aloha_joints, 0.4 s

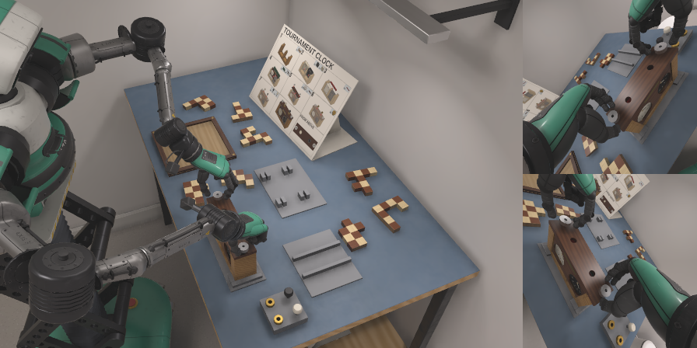R joints 101 49 -117 99 94 -32 -4, 516 -128 140, 0 -1 -100, 63 78 -1, 35, tips 15 22 124, 23 72 125, 6 72 125, -10 40 66, -21 39 59. L joints 90 40 -105 119 41 -71 87, 448 51 140, 0 0 -100, -100 10 0, 35, tips 15 -21 125, 24 -71 125, 6 -71 125, -10 -40 66, -21 -39 59. Torso joints 317. Base. Camera 520 -858 1096, 4 71 -70, 100 -5 0
[1.567, 0.695, -1.829, 2.083, 0.719, -1.232, 1.516, 0.36, 0.015, -0.021, 0.125, 0.024, -0.071, 0.125, 0.006, -0.071, 0.125, -0.010, -0.040, 0.066, -0.021, -0.039, 0.059, 1.768, 0.860, -2.043, 1.733, 1.647, -0.560, -0.071, 0.37, 0.015, 0.022, 0.124, 0.023, 0.072, 0.125, 0.006, 0.072, 0.125, -0.010, 0.040, 0.066, -0.021, 0.039, 0.059, 0.317, 0.000, 0.000, 0.000]

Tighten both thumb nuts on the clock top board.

[1.505, 0.466, -1.764, 1.923, 0.818, -1.689, 2.065, 0.37, 0.015, -0.021, 0.124, 0.024, -0.071, 0.125, 0.006, -0.071, 0.125, -0.010, -0.040, 0.066, -0.021, -0.040, 0.059, 1.486, 0.761, -1.673, 1.403, 2.078, -1.002, -1.110, 0.37, 0.015, 0.021, 0.124, 0.024, 0.073, 0.125, 0.007, 0.072, 0.125, -0.010, 0.040, 0.066, -0.021, 0.039, 0.059, 0.320, 0.000, 0.000, 0.000]
